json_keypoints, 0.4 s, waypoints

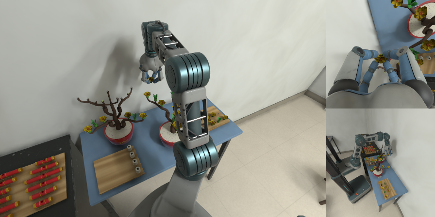R 537 -348 331, 23 -11 -97, -18 97 -16, 26, tips 0 -22 157, 22 0 156, 0 23 156, -22 0 156. Base. Head -45 44. Camera -2 105 789, 51 -51 -69, -71 -71 0
{"arm": {"points": [509.6, -333.8, 446.7, 541.0, -369.7, 334.2, 533.0, -325.5, 327.1], "thumb": [0.0, -21.8, 156.5], "index": [22.4, 0.0, 156.4], "middle": [0.0, 22.7, 156.4], "ring": [-22.4, 0.0, 156.5]}, "base": [0.0, 0.0, 0.000], "head": [-0.787, 0.767]}

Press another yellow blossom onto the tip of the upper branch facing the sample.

{"arm": {"points": [585.9, -283.9, 446.7, 611.9, -304.6, 330.3, 599.7, -276.2, 326.7], "thumb": [0.0, -15.4, 154.0], "index": [12.1, 0.0, 151.8], "middle": [0.0, 13.1, 152.5], "ring": [-12.9, 0.0, 151.8]}}
